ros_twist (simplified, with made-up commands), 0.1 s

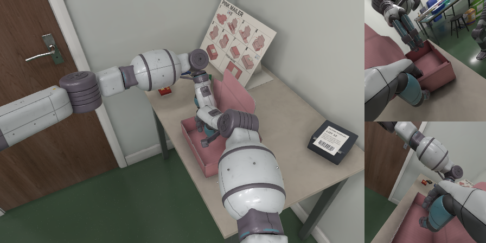R 814 62 118, 5 23 -97, 28 93 23, 27, tips 21 34 153, 30 81 154, 6 82 155. L 910 171 29, 0 -3 -100, 28 96 -2, 3, tips 23 -50 150, 31 -72 154, 6 -74 154. Base. Camera 390 -424 864, 39 57 -72, 78 -62 -7

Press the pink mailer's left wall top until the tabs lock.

right_twist: {linear: {x: 0.012, y: 0.224, z: -0.010}, angular: {x: 0.00, y: 0.00, z: 0.00}}
right_gripper: {position: 0.027}
right_thumb: {thumb_x: 0.000, thumb_y: 0.000, thumb_z: 0.000}
right_index: {index_x: 0.000, index_y: 0.000, index_z: 0.000}
right_middle: {middle_x: 0.000, middle_y: 0.000, middle_z: 0.000}
left_twist: {linear: {x: 0.000, y: 0.000, z: 0.000}, angular: {x: 0.00, y: 0.00, z: 0.00}}
left_gripper: {position: 0.000}
left_thumb: {thumb_x: 0.000, thumb_y: 0.000, thumb_z: 0.000}
left_index: {index_x: 0.000, index_y: 0.000, index_z: 0.000}
left_middle: {middle_x: 0.000, middle_y: 0.000, middle_z: 0.000}
cmd_vel: {linear: {x: 0.000, y: 0.000}, angular: {z: 0.00}}
